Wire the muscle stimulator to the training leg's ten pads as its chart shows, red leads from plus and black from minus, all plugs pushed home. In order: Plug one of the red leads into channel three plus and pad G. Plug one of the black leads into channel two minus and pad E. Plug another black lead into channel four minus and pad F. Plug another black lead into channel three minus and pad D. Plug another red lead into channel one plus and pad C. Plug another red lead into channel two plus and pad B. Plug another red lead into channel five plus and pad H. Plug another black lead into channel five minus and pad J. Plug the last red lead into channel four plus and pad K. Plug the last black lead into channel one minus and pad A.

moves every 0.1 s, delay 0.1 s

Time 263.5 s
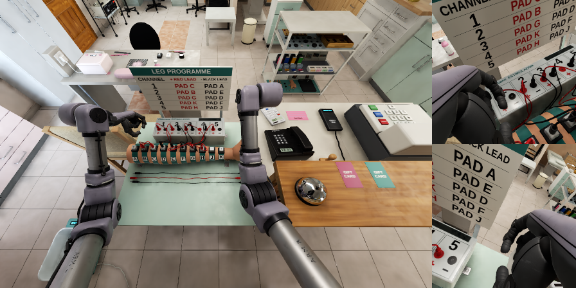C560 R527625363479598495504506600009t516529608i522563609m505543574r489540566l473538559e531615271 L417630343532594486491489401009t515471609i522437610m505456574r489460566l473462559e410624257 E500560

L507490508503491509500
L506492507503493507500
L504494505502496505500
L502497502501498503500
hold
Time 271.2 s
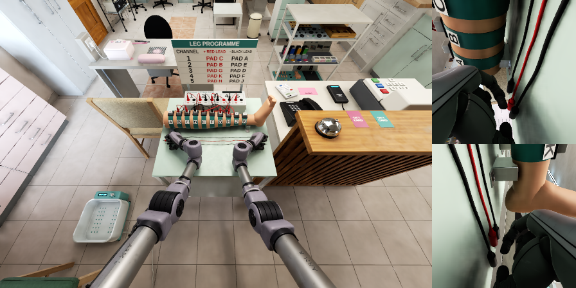C560 R572685357580560501515479597007t515530608i522562609m505543574r489540566l473538560e541633258 L430685357420560493524521405009t515471609i522437610m505456574r489460566l473462559e460626265 E500560

R500504494 L501505494
R500504493 L501504494
R500504492 L501503494
R500504492 L500504494
R500505493 L500504495
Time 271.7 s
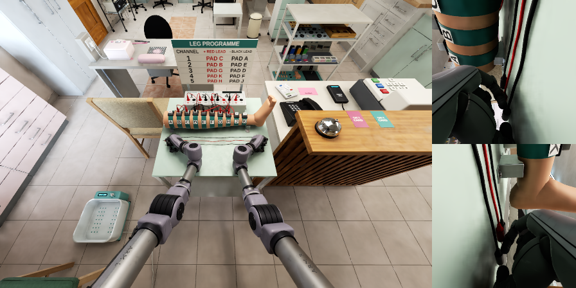C560 R572687354580560501515479597008t515530608i522562609m505543574r489540566l473538560e541636255 L431687355420560493523521405009t515471609i522437610m505456574r489460566l473462559e460629262 E500560

R500506496 L500503497
hold
Ri500502501
hold
Rt501500501 Lt501502501
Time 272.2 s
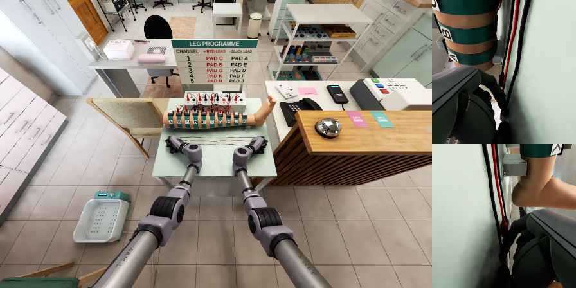C560 R572688352580560501515479597007t515531608i522562609m505543574r489540566l473538560e541637253 L431688354420560494523521405008t515469608i522437610m505456574r489460566l473462559e460630261 E500560

hold
Lt502502501
hold
Lt502503501
Rt502499500
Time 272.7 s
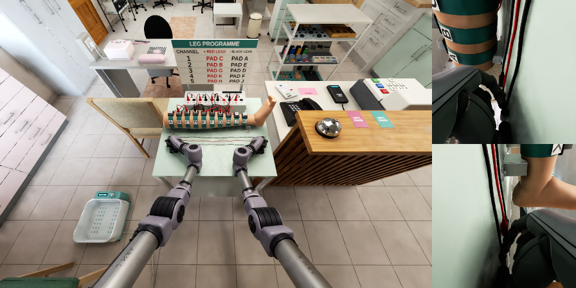C560 R572688352580560501515479597007t515531608i522563610m505543574r489540566l473538560e541637253 L431688354420560494523521405008t515469608i522437609m505456574r489460566l473462559e460630261 E500560

Rt501502500i500497500 Lt501499501i500503500
Rt501505500i500495500 L500503498t501496501i500505500
hold
Ri499495500 Lt501496500i500505500
Rt500502500i500495500 Lt500497500i499505500
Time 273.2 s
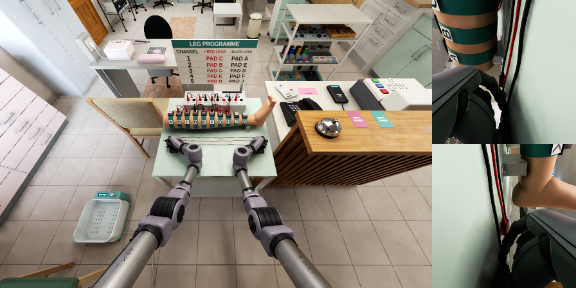C560 R572688353580560501515479597002t516535608i522559610m505543574r489540566l473538560e541637253 L431688354420560494523521405004t515467609i522440610m505456574r489460566l473462559e460631261 E500560

Rt500500499i500497498l500500499
Rt501504497i500495496m500500497r500500498l500500498 Lt500501499i500501499
Rt501508496i499493495r500500497l500500497 Lt501497497i500504497m500500498r500500498l500500499
Rt501507497i499494497m500500497 Lt502493496i500507496m500500497r500500497l500500497
Rt501507497m500500497r500500497l500500498 Li499508496m500500497
